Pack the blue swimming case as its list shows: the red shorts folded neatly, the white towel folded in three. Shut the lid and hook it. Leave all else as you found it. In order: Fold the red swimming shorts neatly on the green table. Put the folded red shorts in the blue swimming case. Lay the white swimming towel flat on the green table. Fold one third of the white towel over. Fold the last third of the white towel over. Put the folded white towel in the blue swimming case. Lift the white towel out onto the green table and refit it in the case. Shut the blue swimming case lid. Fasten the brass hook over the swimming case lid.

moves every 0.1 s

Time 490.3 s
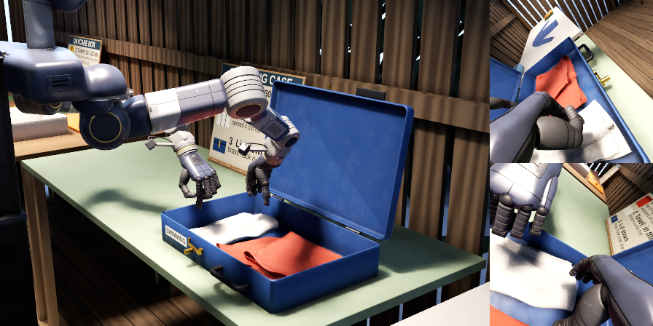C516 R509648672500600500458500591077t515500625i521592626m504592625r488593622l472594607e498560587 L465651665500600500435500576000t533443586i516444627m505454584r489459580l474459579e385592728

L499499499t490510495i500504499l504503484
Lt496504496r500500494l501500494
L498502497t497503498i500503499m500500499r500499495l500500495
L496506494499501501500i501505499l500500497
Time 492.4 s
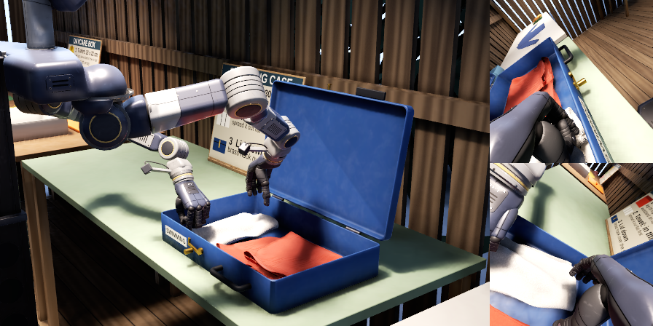C516 R509648672500600500458500591077t515500625i521592626m504592625r488593622l472594607e498560587 L459668653493600495440500580000t521456581i517452625m506456574r490460566l478461560e389602724

L498512499
L497512500
L497510499
L498507500
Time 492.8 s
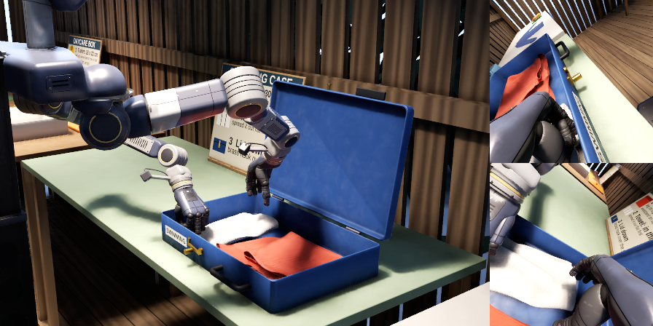C516 R509648672500600500458500591077t515500625i521592626m504592625r488593622l472594607e498560587 L459673653493600495440500580000t521456581i517452624m506456574r490460566l478461560e388605722

L499504500
hold
hold
hold
L500501498
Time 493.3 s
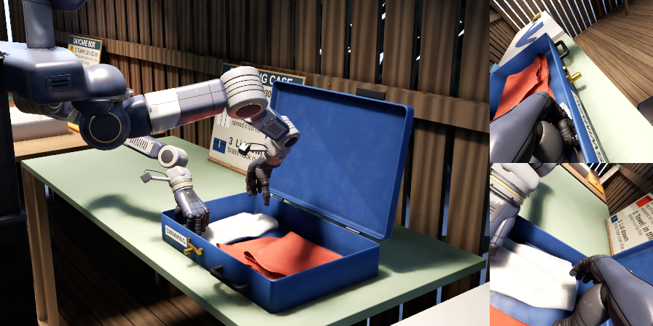C516 R509648672500600500458500591077t515500625i521592626m504592625r488593622l472594607e498560587 L459674653493600495440500580000t521456581i517453624m506456574r490460566l478461560e388605722

L501501496
L502501495e507499498
L503501494i499497501e508499498
L503500494i499496501e507500497
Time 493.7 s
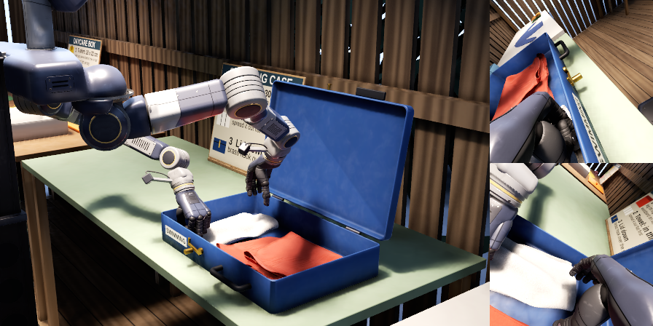C516 R509648672500600500458500591077t515500625i521592626m504592625r488593622l472594607e498560587 L460674651493600495440500580000t521456581i518455624m506456574r490460566l478461560e390605722

L503500494i499495502
L503500495i499495501
L503500495
L503500495i499496501
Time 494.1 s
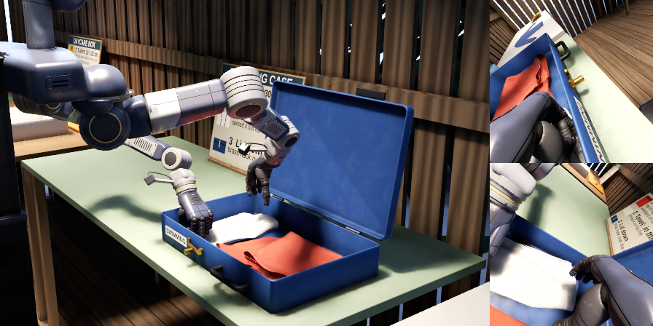C516 R509648672500600500458500591077t515500625i521592626m504592625r488593622l472594607e498560587 L462674649493600495440500580000t521456581i517453624m506456574r490460566l478461560e392605720

L503500495i499498501
Li499499501
L500500498i500501500
hold
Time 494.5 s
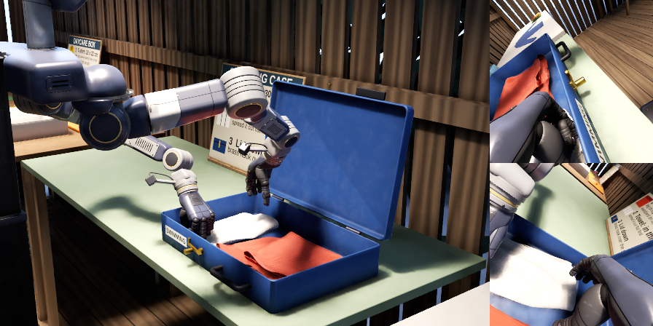C516 R509648672500600500458500591077t515500625i521592626m504592625r488593622l472594607e498560587 L463674648493600495440500580000t521456581i518455623m506456574r490460566l478461560e393605720

Li499498500
hold
L501500497
L503500494i499499500
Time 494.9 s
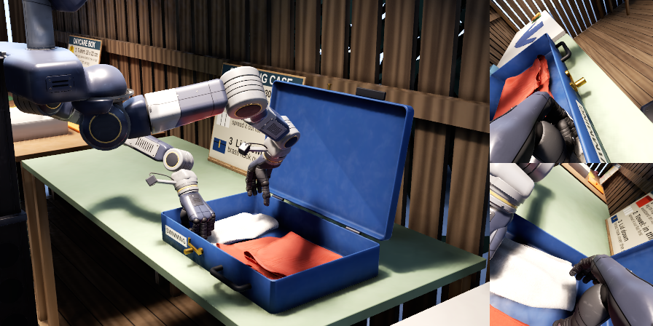C516 R509648672500600500458500591077t515500625i521592626m504592625r488593622l472594607e498560587 L463675648493600495440500580000t521456581i518455623m506456574r490460566l478461560e394605719

L503500494i499500500
L503500494i500501500
L503500495i500502500
L502500495i500502499
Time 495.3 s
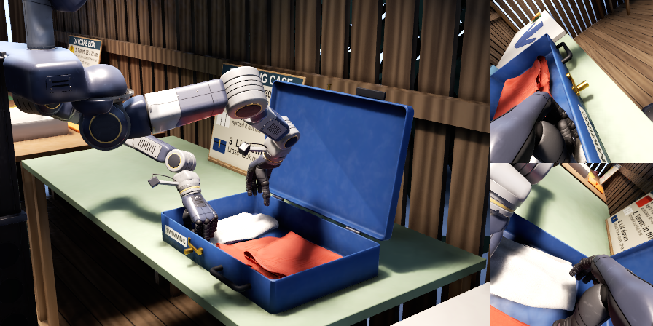C516 R509648672500600500458500591077t515500625i521592626m504592625r488593622l472594607e498560587 L465675645493600495440500580000t521456581i518458622m506456574r490460566l478461560e396606718

L502499496
L502499497
L501495498
L501490499i500500501
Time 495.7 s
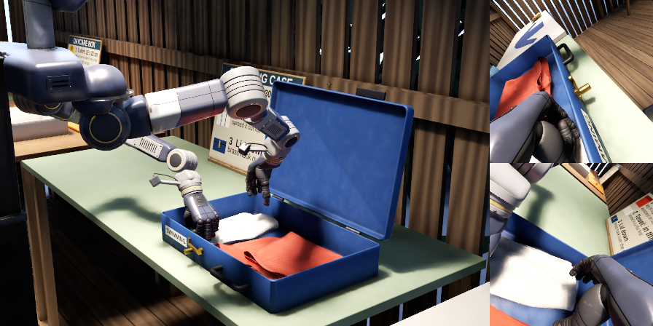C516 R509648672500600500458500591077t515500625i521592626m504592625r488593622l472594607e498560587 L466673644493600495440500580000t521456581i518459621m506456574r490460566l478461560e398606717

L501485499501500499500i499497502e504490503
L501483499i499495503e504488504
L501482501501500498500e502490504
L501482504501499498500e500490505
